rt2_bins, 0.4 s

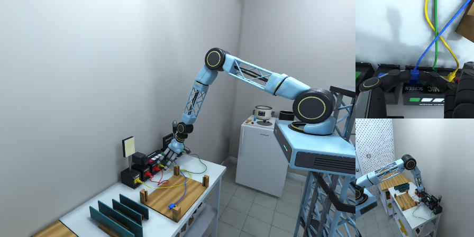R 774 -244 43, 37 -6 -93, 23 97 3, 14, tips 0 -20 157, 30 121 160, 0 17 160, -30 126 156. Camera 382 921 710, 27 -92 -28, -96 -29 1

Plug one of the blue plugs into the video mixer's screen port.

0 130 128 127 127 128 129 255 128 128 128 128 128 128 128 128 128 128 128 128
